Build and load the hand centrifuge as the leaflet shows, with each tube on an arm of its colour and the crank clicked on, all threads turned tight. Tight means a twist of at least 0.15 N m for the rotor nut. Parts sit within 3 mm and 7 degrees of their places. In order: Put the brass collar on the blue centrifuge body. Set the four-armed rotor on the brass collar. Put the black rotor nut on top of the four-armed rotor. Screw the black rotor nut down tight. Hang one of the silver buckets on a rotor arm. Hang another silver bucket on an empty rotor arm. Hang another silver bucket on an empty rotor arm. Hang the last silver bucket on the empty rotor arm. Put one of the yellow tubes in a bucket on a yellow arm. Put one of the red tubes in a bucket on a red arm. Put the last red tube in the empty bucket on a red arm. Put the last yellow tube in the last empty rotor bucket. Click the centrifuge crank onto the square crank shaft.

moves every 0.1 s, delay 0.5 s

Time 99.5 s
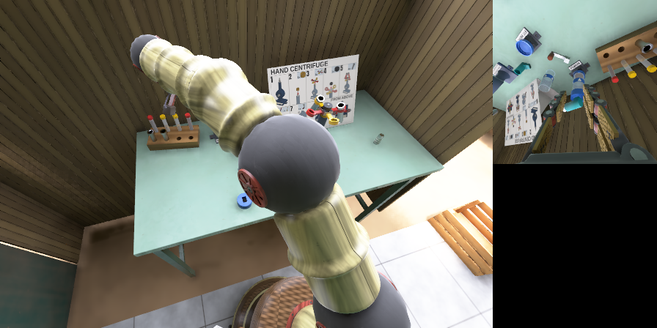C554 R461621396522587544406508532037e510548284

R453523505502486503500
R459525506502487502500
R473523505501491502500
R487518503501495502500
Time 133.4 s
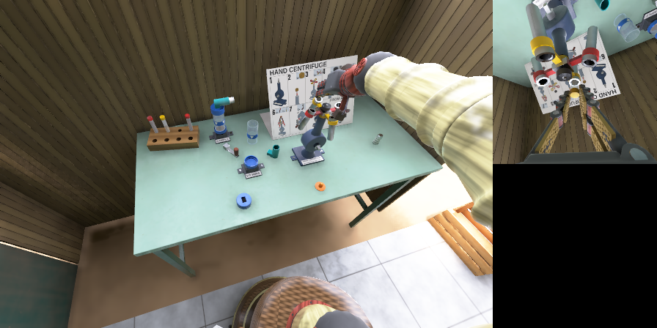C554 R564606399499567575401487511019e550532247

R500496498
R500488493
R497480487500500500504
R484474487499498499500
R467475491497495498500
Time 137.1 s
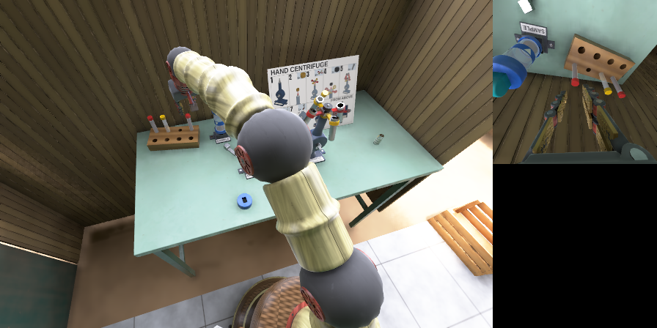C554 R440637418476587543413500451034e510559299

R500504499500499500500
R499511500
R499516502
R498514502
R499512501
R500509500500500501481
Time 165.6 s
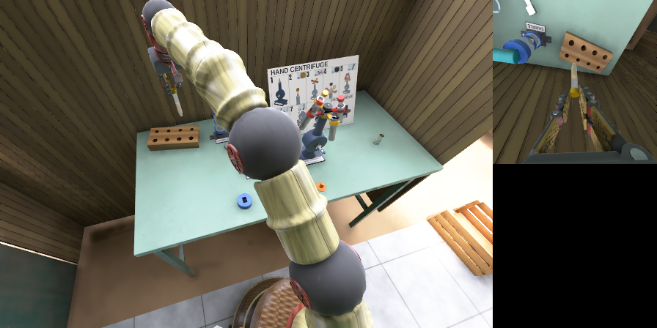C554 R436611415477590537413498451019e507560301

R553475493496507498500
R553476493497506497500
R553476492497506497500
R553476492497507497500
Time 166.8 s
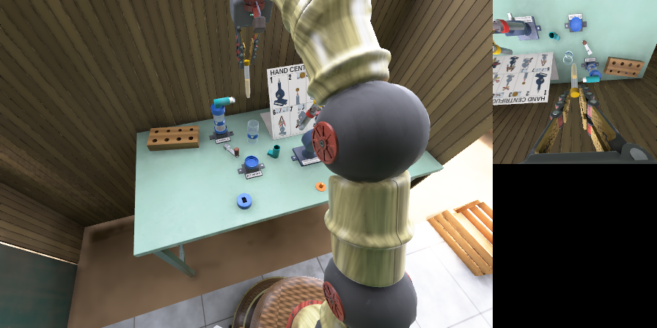C554 R502581407494596528403501476019e533543290

R557489488498507497500
R557492486498507497500
R555499484498506497500
R552507483498506497500
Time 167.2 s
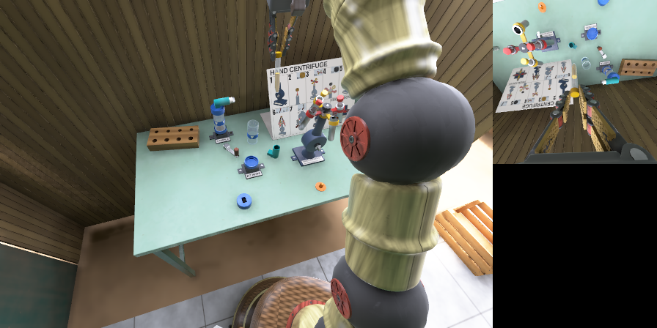C554 R525573403500597525401504486019e540540288

R544520481498507497500
R533529480498506497500
R519527484499504497500
R509519490
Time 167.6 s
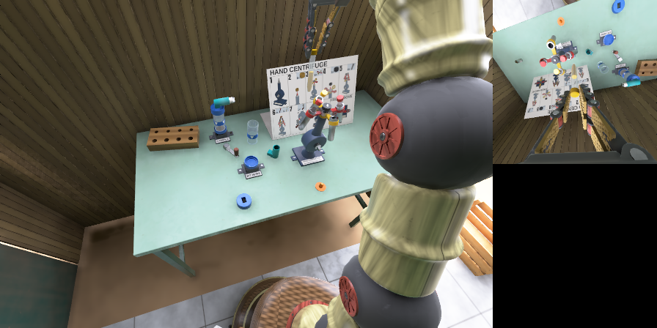C554 R549570398505597522400507495019e547539285

R503511494
R502505497
R501500498
R501499498
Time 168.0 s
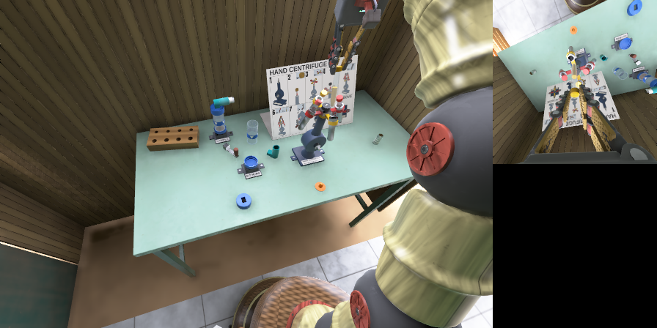C554 R565579391511598518401510503019e551535277

hold
hold
R502504496
R503509494499501500500
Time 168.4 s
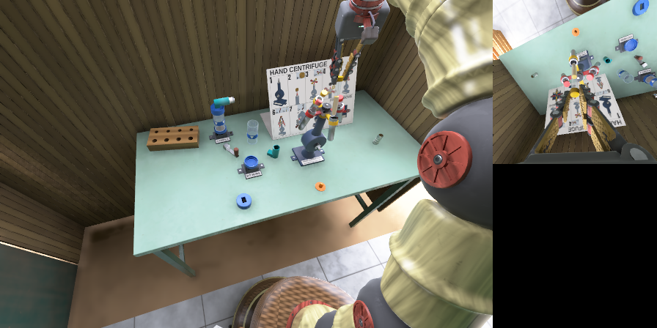C554 R567584389512598518401511504019e551534273

R503513492
R503516492
R503523490
R504526489500499500500
R504526489
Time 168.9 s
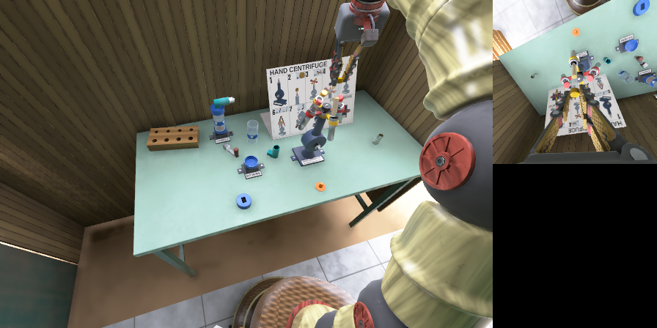C554 R567586389512598518401511504019e551534273

R504522490500498501500
R503516492
R502508494
R501503497
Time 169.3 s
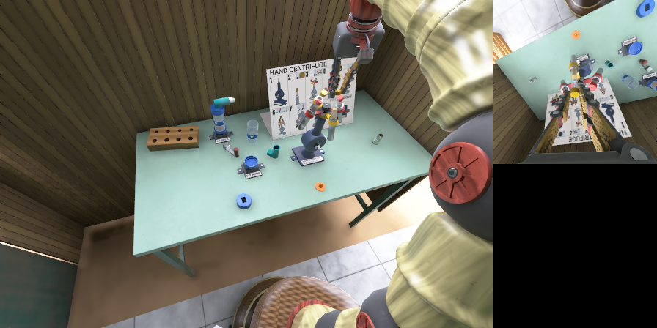C554 R568595385512598517401511505019e551533269

hold
hold
R501499498500500500511
R501498498
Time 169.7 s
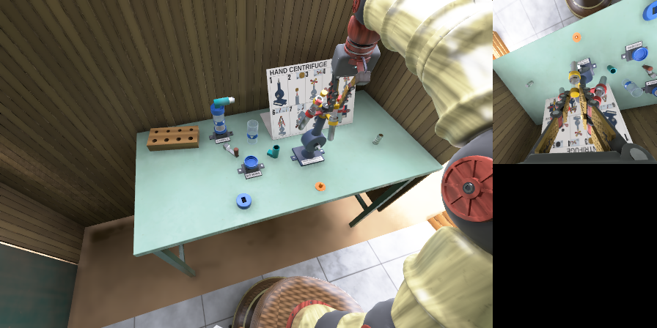C554 R569604382511598518401511503019e551533266

hold
hold
hold
hold
hold
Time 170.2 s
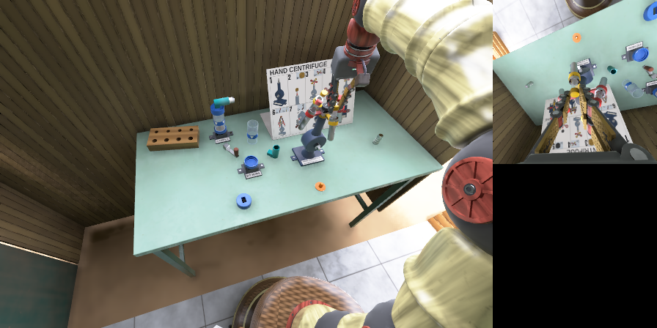C554 R569604382511598517401511503019e551533265

hold
hold
hold
R499488500
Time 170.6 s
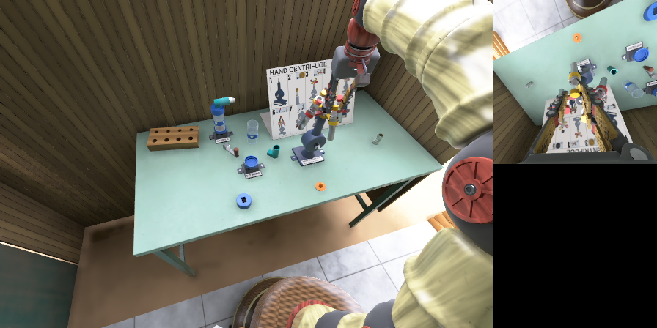C554 R569604382511598517401511503030e551533265

R495477501501501500500
R484471503502504499500
R472474504502507499500
R460487506503508499500
R453503507503509500500
R451514506503509500500
R452519505503509500500
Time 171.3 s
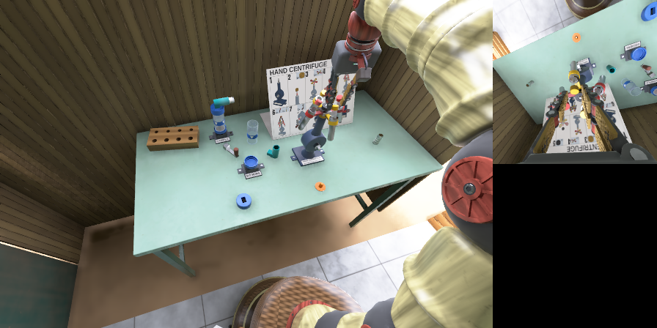C554 R568600382511598518401511503030e551532265

R454522504504509500500
R455524504504509501500
R455526504503509501500
R456526505504509501500
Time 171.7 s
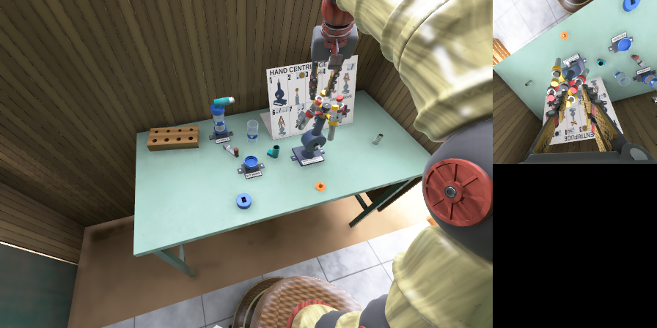C554 R552595386515597520402512515030e547533267

R456527505504509501500
R457528504504509501500
R458529504504508500500
R458530504504508500500
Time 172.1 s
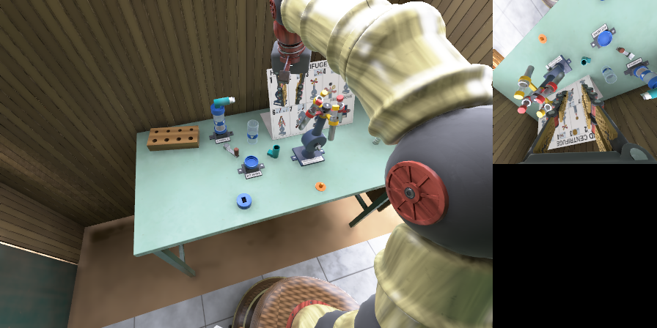C554 R532604388519596522405512529030e541534270

R459532504504509501500
R461532505505509501500
R462533505505508501500
R463535504504508501500
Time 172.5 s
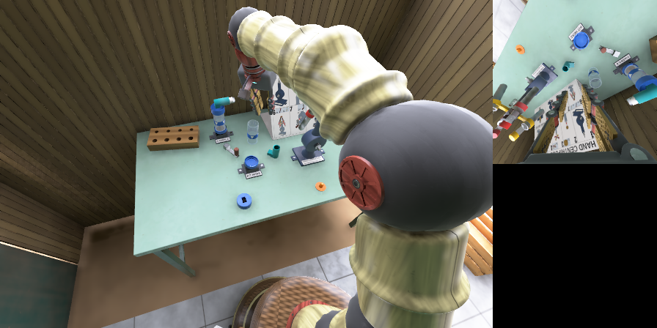C554 R513617391522594524410510543030e534538276

R466537505504508501500
R470539506505508501500
R477541506505508501500
R485540505504507501500
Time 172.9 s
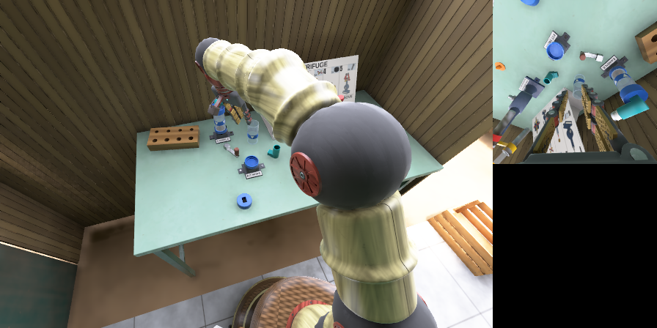C554 R495631393526593527417508555030e524544283

R494530504503505501500
R499520502502502501500
R501509501
R502504499
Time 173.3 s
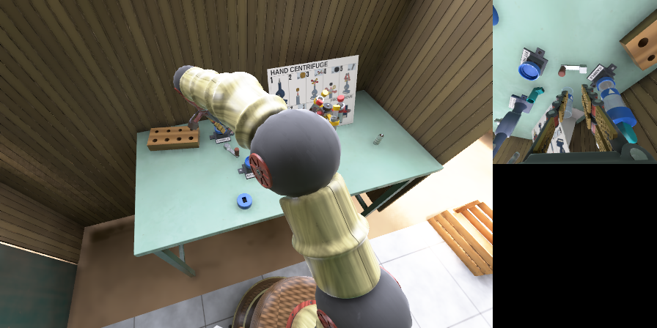C554 R480648396530591529424504565030e514553291

hold
R501499499
hold
hold
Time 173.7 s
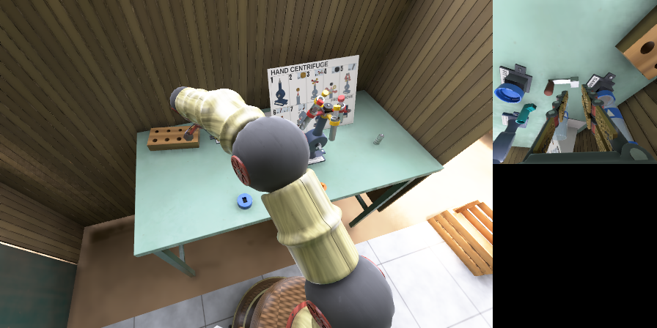C554 R476662398532590530430501571030e509559296

hold
R503505501
R505512502
R505515503499500500500
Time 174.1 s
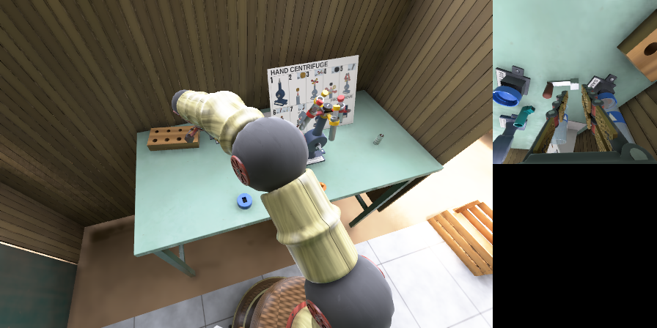C554 R476664399531590531430500571030e509560296

R504513503
R504512502
R504510500500500500483
R502505500
R501501500
